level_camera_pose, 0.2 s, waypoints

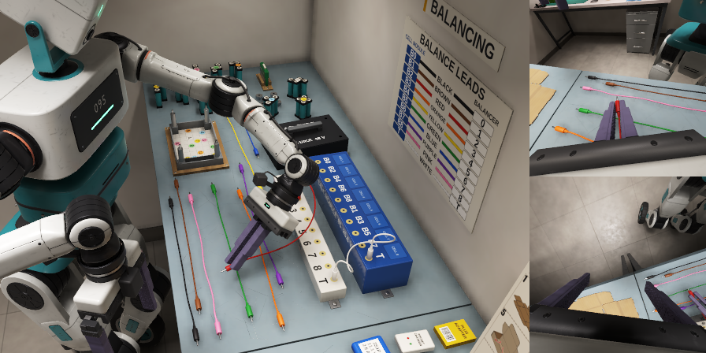R -222 789 550, 9 100 -2, 25 0 97, 128. L -67 924 839, -58 70 -41, -57 0 82, 10. Base. Camera 982, 0 63 78, 100 0 0
R445697388509600498525500597128 L483731460442570459443500582010 B500500500

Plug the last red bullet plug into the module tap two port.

L489725469454584471447500585000 B499500500
